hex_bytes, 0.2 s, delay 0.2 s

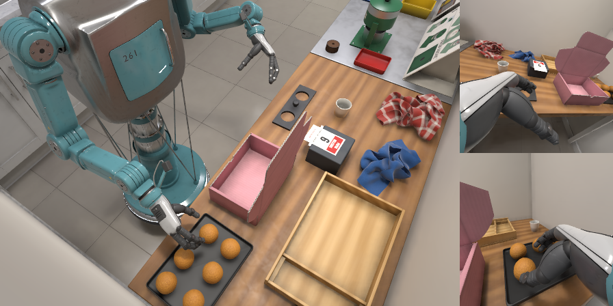R -98 832 325, 69 72 3, 19 -14 -97, 65, tips 15 7 124, 21 87 126, 4 87 125. L 84 764 865, -40 57 -72, -91 -13 40, 96, tips 15 12 123, 21 -106 124, 4 -106 125. Base. Camera 909, -1 82 57, 100 1 0

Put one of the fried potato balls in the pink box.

7C87F58E580080080053F800800800800800800800800800800800800800800800000800800800800800800800800800800800800
